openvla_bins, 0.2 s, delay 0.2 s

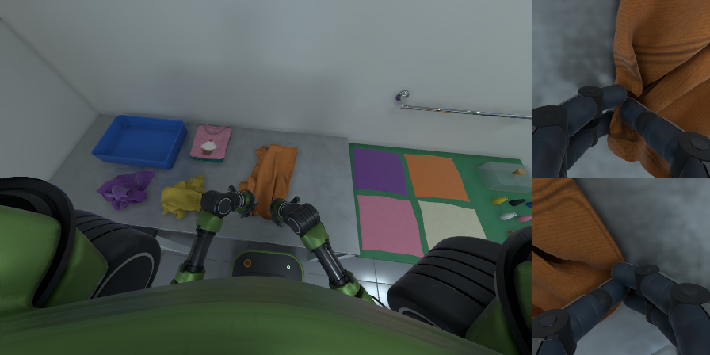R 41 167 763, -10 42 90, 66 70 -26, 0, tips 0 -2 146, 12 2 147, -12 8 147. L -71 139 777, 11 44 89, 80 -57 18, 0, tips 0 6 147, 12 -5 147, -12 -6 147. Base. Head 5 62. Camera 784, 0 -47 -88

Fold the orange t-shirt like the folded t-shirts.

128 128 128 128 128 128 60 128 111 130 128 143 129 128 139 129 128 128 128 128 128 128 61 128 144 130 128 114 129 128 115 129 128 128 128 128 128
